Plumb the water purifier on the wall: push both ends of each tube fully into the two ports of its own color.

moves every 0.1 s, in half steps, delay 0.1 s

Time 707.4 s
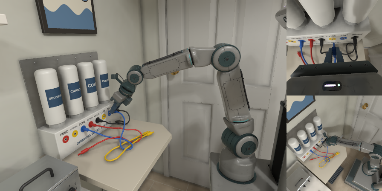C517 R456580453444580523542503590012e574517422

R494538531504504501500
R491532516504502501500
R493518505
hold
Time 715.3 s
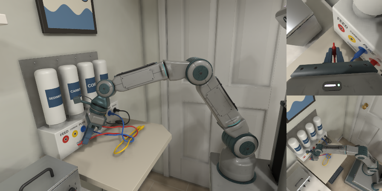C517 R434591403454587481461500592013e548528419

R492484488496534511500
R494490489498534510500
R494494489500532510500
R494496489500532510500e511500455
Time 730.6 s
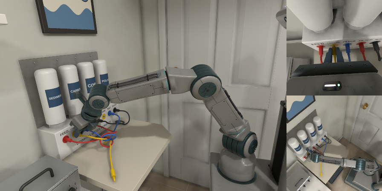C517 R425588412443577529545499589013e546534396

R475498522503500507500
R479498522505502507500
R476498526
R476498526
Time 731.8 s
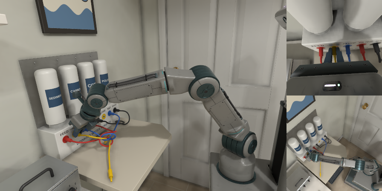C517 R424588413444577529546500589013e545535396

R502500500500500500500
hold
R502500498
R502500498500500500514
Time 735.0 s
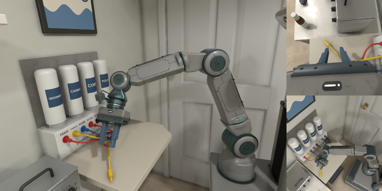C517 R463585384479585452408500540037e562521420

R516528479502466498500
R510530482502470498500
R505524485502478500500
R502516488500486500500
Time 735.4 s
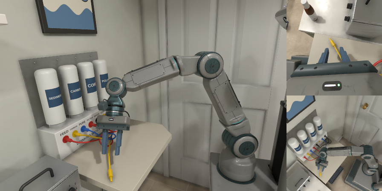C517 R466591379491587451401500517037e557523420

R501508496500492500500
hold
hold
R500500500
R500502498
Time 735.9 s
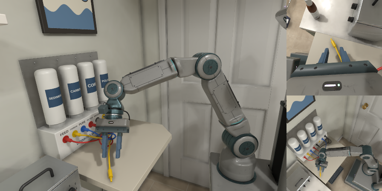C517 R466593378494587450401500512037e555524420

R500508492504494499500e493504486
R499518485511488498500
R496524481513486498500
R498526481510486500500
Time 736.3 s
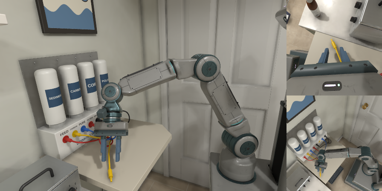C517 R466596376497589454400500506037e553525418

R498530481508490500500
R499530484504494499500
R500528488
R500524490
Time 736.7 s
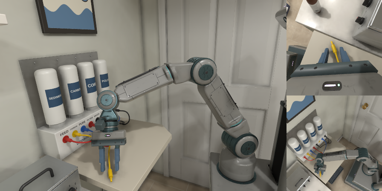C517 R466602372501591459400500499037e549528415

R500514492
hold
hold
R500498502500500500464
hold
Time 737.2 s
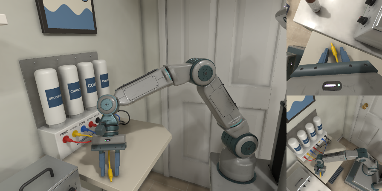C517 R466605371501591459400500499037e548529415

hold
hold
hold
hold
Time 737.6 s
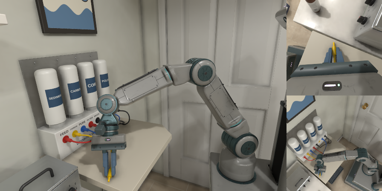C517 R466604371501591459400500499013e548529415

R507474493500508502500
R515446489498518502500
R522422490498526502500
R525418497496532499500
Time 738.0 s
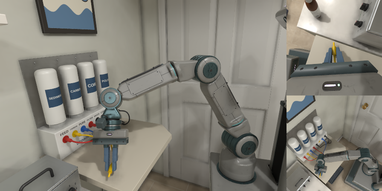C517 R468597370496591458400500508013e552526415

R529430510496536499500
R529452528496538501500
R529472547496538501500
R529484559496538501500
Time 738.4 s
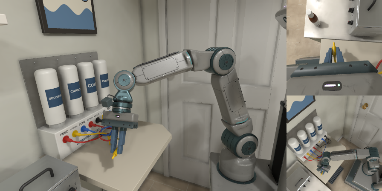C517 R473584374484589458406500535013e566520416

R528490563496536501500
R530492563496536501500
R530492565498538502500
R526494564498538502500
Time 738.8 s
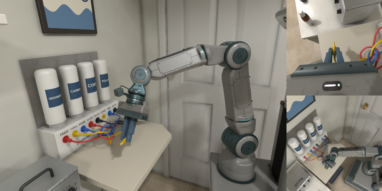C517 R480582387472588461420500560013e581516420

R522494564497538504500
R518494565497538504500
R512494564498536502500
R505496564500536502500
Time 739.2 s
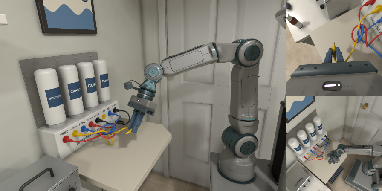C517 R484580401459586469440500580013e593514423

R498496563499538504500
R494496562499538504500
R484498560499538504500
R478498561499538504500
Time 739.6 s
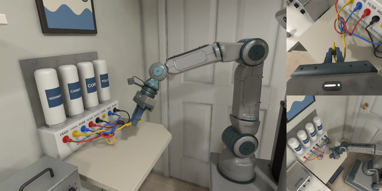C517 R483580415450585481465500594013e598514424

R470500559499538504500
R464500558499538504500
R454500558499538504500
R447500559501538504500
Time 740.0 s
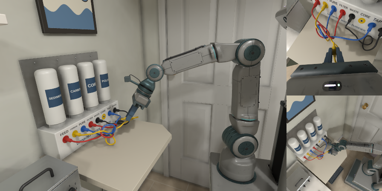C517 R475580428445583496493500600013e595514423

R444502556501536504500
R444502556501536504500
R444502556501538504500
R444506554501538504500
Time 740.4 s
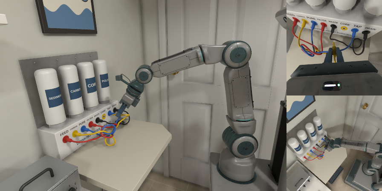C517 R463580440443582512520500598013e584515424

R450518547501532504500
R455532540501526504500
R468534526502520502500
R481532515502512502500
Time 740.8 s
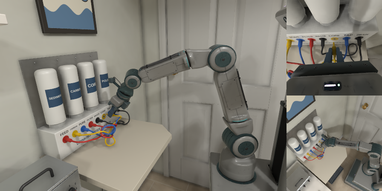C517 R452585449446580525542500591013e571518424

R490518508502506502500
hold
hold
hold
R495502503
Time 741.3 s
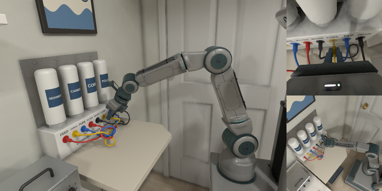C517 R451588451446580528546500589013e567520424

R491502504502498502500
R486500507
R484500509502500502500
R484500511
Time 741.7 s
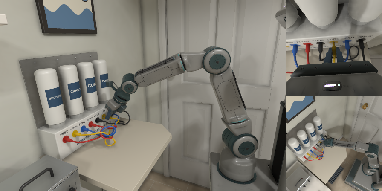C517 R449588451445579528545500589013e566520424

R484498511502500502500
R478498516503500505500
R476498518503500507500
R476498518503500507500
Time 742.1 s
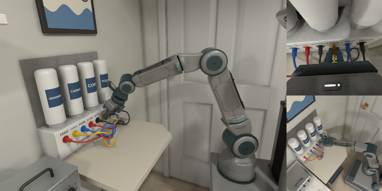C517 R446588453445579528545500589013e563521424

R473498521505500507500
R474498519504500509500
R473496523504500509500
hold
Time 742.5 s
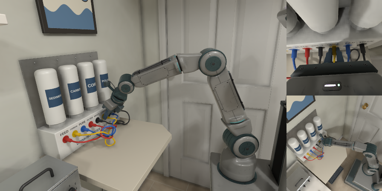C517 R445588453445579528545500589013e562522424

hold
R483498515505500507500
R490498508503500505500
R497498504502500502500
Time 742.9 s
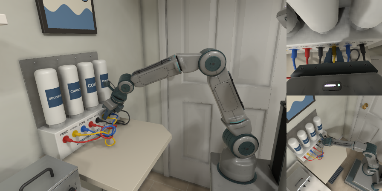C517 R445588453445579528545500589013e562521424

R502498502
R502498500
hold
R502498500
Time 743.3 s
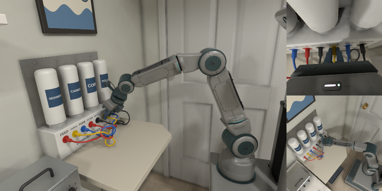C517 R445588453445579528545500589013e562521424

hold
R502498500500500500514
R500500500
R502496498
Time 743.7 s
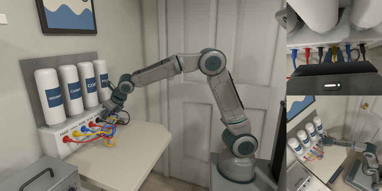C517 R445588453445579528545500589027e562521424

R514480493
R529460485500500500534
R545440478
R556430473
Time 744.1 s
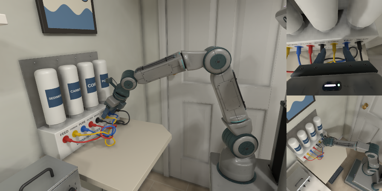C517 R450582451445579528545500589061e566520424

R566426468
R566428466
R566430466
R566432464
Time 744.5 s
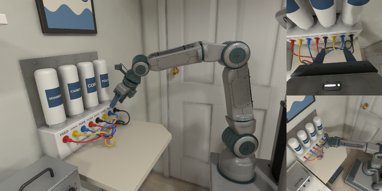C517 R466565443445579528545500589061e586515423

R564436468
R555444472
R539458479
R526472485
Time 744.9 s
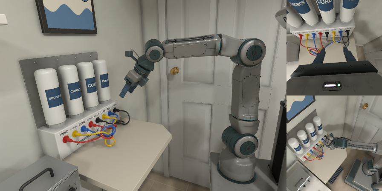C517 R477553437445578528545500589061e596514423

R513488495
hold
R500502500
hold
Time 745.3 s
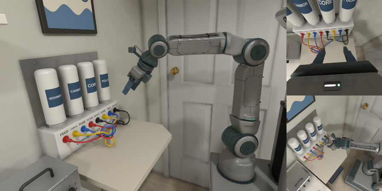C517 R479551436445579528545500589061e599514423

hold
hold
hold
hold
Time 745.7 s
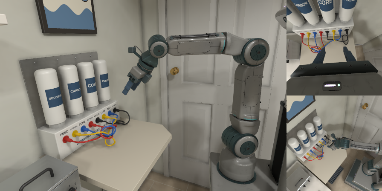C517 R479551436445579528545500589061e599514423

hold
hold
hold
hold
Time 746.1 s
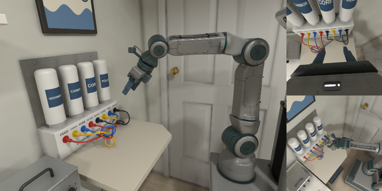C517 R479551436445579528545500589061e599514423

done
